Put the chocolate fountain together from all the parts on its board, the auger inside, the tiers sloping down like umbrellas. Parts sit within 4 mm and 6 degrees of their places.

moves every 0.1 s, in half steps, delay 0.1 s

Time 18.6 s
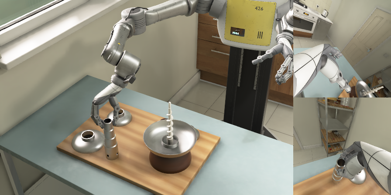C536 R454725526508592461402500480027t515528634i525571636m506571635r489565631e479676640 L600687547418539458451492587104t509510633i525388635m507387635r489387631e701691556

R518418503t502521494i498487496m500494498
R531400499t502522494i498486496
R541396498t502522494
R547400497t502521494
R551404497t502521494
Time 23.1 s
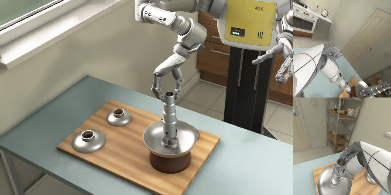C536 R511697521507592462402499480026t515528634i525571636m506571635r489565631e494657624 L600687547418539458451492587104t509510633i525388635m507387635r489387631e701691556

R501538504t501521494
R501532504t501521494
R499524502t501521494
R499516502t501521494
R499506504t501521494
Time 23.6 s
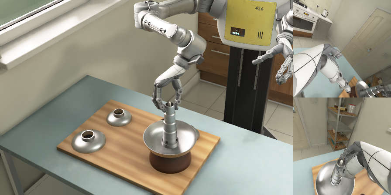C536 R511707521507592462402499480026t515528634i525571636m506571635r489565631e493663624 L600687547418539458451492587104t509510633i525388635m507387635r489387631e701691556

Rt501521494
Rt501521494
Rt501521494
R501502502t500511498i499493498m500497499
Rt500499500i500499500m500500501
Ri500501500m500501500r500501500
hold
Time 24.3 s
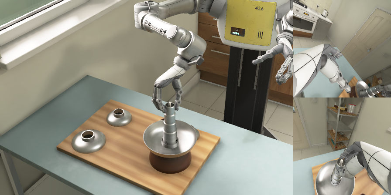C536 R511707521507592462402499480029t515527634i525572636m506572636r489565631e493664624 L600687547418539458451492587104t509510633i525388635m507387635r489387631e701691556

Rt500500499i500501500m500501500r500502500
Rt500499500i500501500m500502500r500502500
Rt499495500i500505500m500505500r500506500
Rt499495500i499508499m500506499r500510500
Rt499497500i499505500m500505500r500511500
Ri500502500
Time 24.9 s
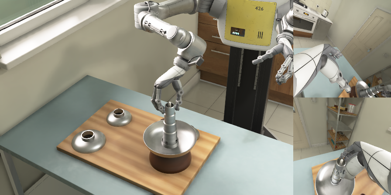C536 R511708521507592462402499480040t514522634i525579635m506578635r489574631e493664624 L600687547418539458451492587104t509510633i525388635m507387635r489387631e701691556

R498486507t500499500i500501500m500503500r500505500
R498468515t499496500i500504500m500505500r500506500
R496452522t499493500i500507500m500507500r500508500
R497442524
R497446524
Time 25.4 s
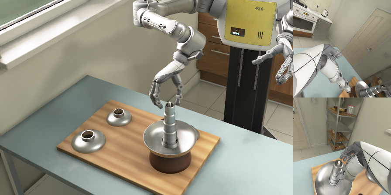C536 R510701524507592462402499480052t513517634i525585636m506585635r489586632e491659627 L600687547418539458451492587104t509510633i525388635m507387635r489387631e701691556

R497456520t500499500
R498474513
R498488507
hold
hold
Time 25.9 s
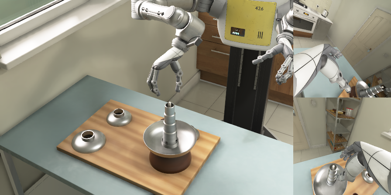C536 R509693527507592462402499480055t513515634i525587636m506586635r489587631e490656628 L600687547418539458451492587104t509510633i525388635m507387635r489387631e701691556

hold
Rt500499500i500501500
Rt499494501i498508501m499490497r500493498
Rt497485501i495516501m499472479r499475487
Rt497480499i494520499m500464459r500457462
Rt497482498i493517497m501475453r500465447
Ri496510498m501489468r502484456
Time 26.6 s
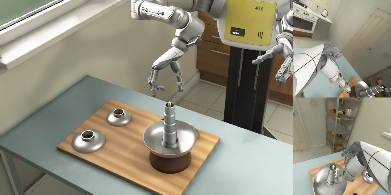C536 R509693527507592462402499480063t510501635i520603636m505558613r488559616e490656628 L600687547418539458451492587104t509510633i525388635m507387635r489387631e701691556

Rr501498482
Rm500499495r501500494
Rr500500497
Rr500501497
hold
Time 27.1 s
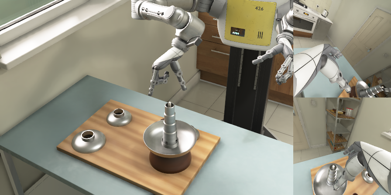C536 R509693527507592462402499480074t509490633i516613634m506547580r489543572e490656628 L600687547418539458451492587104t509510633i525388635m507387635r489387631e701691556

hold
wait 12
R477508513t501503501i500495502
R449520523498500499500t501506501i500492501
R422530533495498497500t502509501i500489501
R409536537493498498500t502510500i500492499
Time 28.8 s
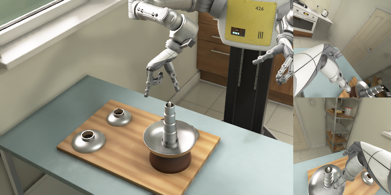C536 R502696530508592461402499480065t509494634i516604637m506547580r489544571e487657632 L600687547418539458451492587104t509510633i525388635m507387635r489387631e701691556

R404538541491500498500t502510500i500495499
R405540540491500498500t502508500i500499499
R405540538491500496500t501503500i500496500
R405542538491500496500i500498500
R407544538491500498500t500508500i500491500m500500499r500500498
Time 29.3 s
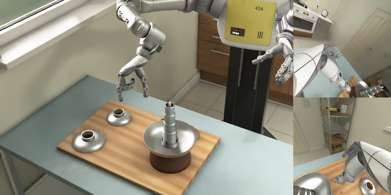C536 R476707540510588454402500479049t511506634i517596635m506547580r489544571e473664651 L600687547418539458451492587104t509510633i525388635m507387635r489387631e701691556

R407544538491500498500t500501500i499498500m501500500r499500500
R409544537489500497500t500507500i500492500m500500499r500500499
R408548535489502497500t500497500i500503500m500500501r500500501
R410552533491502498500
R413556530491500498500
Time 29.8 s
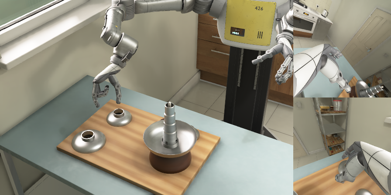C536 R450720549512584447402500479043t512510634i516591636m507547580r489544571e466672668 L600687547418539458451492587104t509510633i525388635m507387635r489387631e701691556

R415562529489500499500
R421566523489500499500
R434570515491500498500
R452572506494502500500
R474560497496502499500
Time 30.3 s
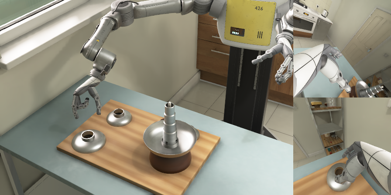C536 R428741555513579441402500479047t512508634i516594636m507547580r489544571e465684674 L599687548418539458451492587104t509510633i525388635m507387635r489387631e701691556

R491540492
R501520496496500501500
hold
R504498501
hold
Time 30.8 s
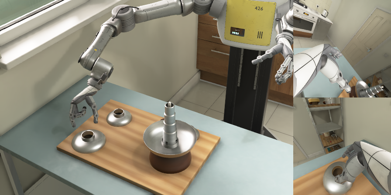C536 R426746554513578439402500479047t512508634i516594636m507547580r489544571e465688673 L600687548418539458451492587104t509510633i525388635m507387635r489387631e701691556

hold
hold
R504496499
R506496498
R506496498
hold
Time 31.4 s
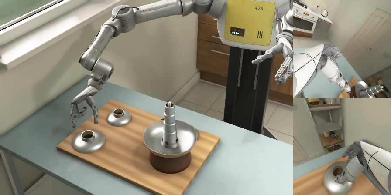C536 R427746553513578439402500479047t512508634i516594636m507547580r489544571e466688672 L600687547418539458451492587104t509510633i525388635m507387635r489387631e701691556

hold
R503514497
R504530493502502499500i500499500
R505540490t500499500i500501500
R507540488t500503500i500496500m500500499r500500499
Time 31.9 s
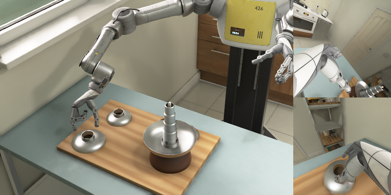C536 R427751552513578439402501480047t511507634i516594636m507547580r489544571e466690670 L600687547418539458451492587104t509510633i525388635m507387635r489387631e701691556

R505534490t500499500i500499500m500500499r500499500
R504524493t501502500i500496500m501500500r500499500
R503512497t501503500i500495500m500500501r500500501
Rt501503500
Rt501503500i500495500
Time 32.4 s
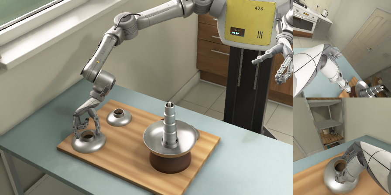C536 R428759549513579440402501480042t512510634i516589636m507547580r489543572e468694666 L600687547418539458451492587104t509510633i525388635m507387635r489387631e701691556

Ri500495500
Rt500502500i500495500
Rt500502500i500495500
Rt501502500i500495500
Rt501503500i500500499
Ri500501500
Rt500502500i500495500m500500499r500500499
Rt500507499i501489499m500500497r500500497
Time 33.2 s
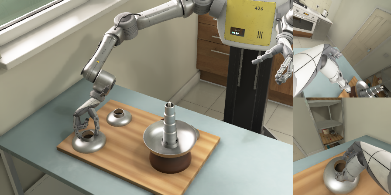C536 R428758549513579440402501480035t513514634i516582635m507547581r489543572e468694666 L600687547418539458451492587104t509510633i525388635m507387635r489387631e701691556

Rt500513498i501484497m500500496
R502492501t500514498r500500497
R504470499t501516498i501485497m500500497r500500497
R507442496t501516498m500500497r500500497
R516418485t501516498m500500497r500500497
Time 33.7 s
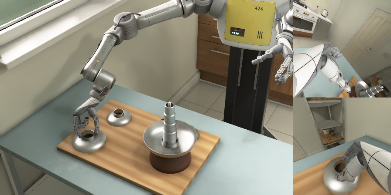C536 R428755549513579439402501480032t513515634i516579635m507547576r489543567e468691666 L599687547418539458451492587104t509510633i525388635m507387635r489387631e701691556

R527404471t501516498m500500497r500501497
R541404461t501515498m500500497r500501497
R548410457t500515498m500500497r500501497
R556412456t500515498m500500497r500501497
R559414458t500516498m500501497
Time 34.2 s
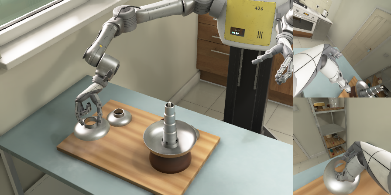C536 R437731539513579439402501480032t513515634i516579635m507547571r489545562e469681660 L600687547418539458451492587104t509510633i525388635m507387635r489387631e701691556

R563418461t500516498r500501498
R567420464t500515498r500502499
R571422467t500515498m500501499
R575424470t500516498
R579428473t500516498
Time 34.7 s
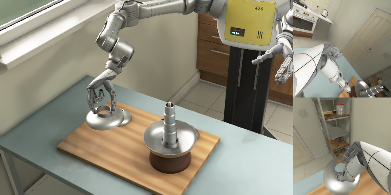C536 R452712529513578439402501480033t513515634i516579635m507548568r489547560e471673653 L600687547418539458451492587104t509510633i525388635m507387635r489387631e701691556

R583430476t500516498
R584432482t500515498
R588436487t500515498
R591442490t500516498
R596448493t500516498
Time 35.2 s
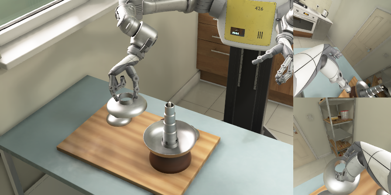C536 R475693523513578439402500480033t513515634i516579635m507549568r489547560e477663645 L600687547418539458451492587104t509510633i525388635m507387635r489387631e701691556

R599456498t500516498
R601468502t499515498
R596486501501498502500t499515498
R585504500t499516498
R563518500500500500500t499516498
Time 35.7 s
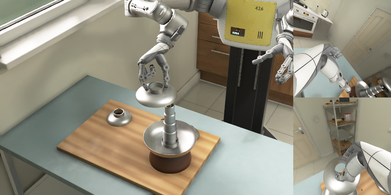C536 R501684522512578439402500480033t513515634i516579635m507549568r489547560e484656636 L600687547418539458451492587104t509510633i525388635m507387635r489387631e701691556

R537520499t499516498
R516512499t499516498
Rt499516498
Rt499516498
Rt499516498
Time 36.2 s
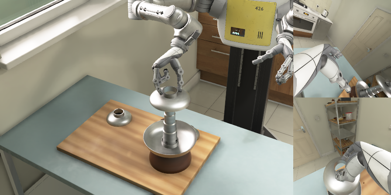C536 R510688521512578439402500480033t513515634i516579635m507549568r489547560e487657632 L600687547418539458451492587104t509510633i525388635m507387635r489387631e701691556

R501498504t499516498
Rt499516498
R499508502t499516498
R497526503t499516498
R497542503499500498500t499516498
R499552502t499515498
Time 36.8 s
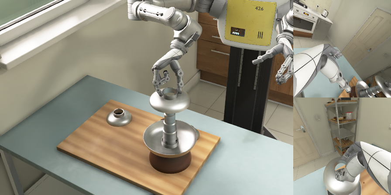C536 R510691521512578439402500480033t513515634i516579635m507549568r489547560e486659632 L600687547418539458451492587104t509510633i525388635m507387635r489387631e701691556

R499554502t499515498i503485497
R499554502t499516498
R501556504t498516498i502485497
R501558504t498515498
R501560504t498515498
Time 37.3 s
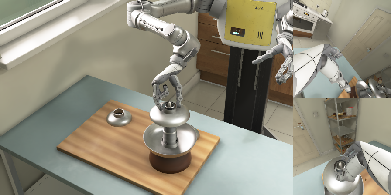C536 R510706521513578439402500480033t513515634i517579635m507549568r489547560e485666632 L600687547418539458451492587104t509510633i525388635m507387635r489387631e701691556

R501560504t499516498
R501554502t499516498
R499546502t499516498
R499536504t499516498
R501528504t499515498
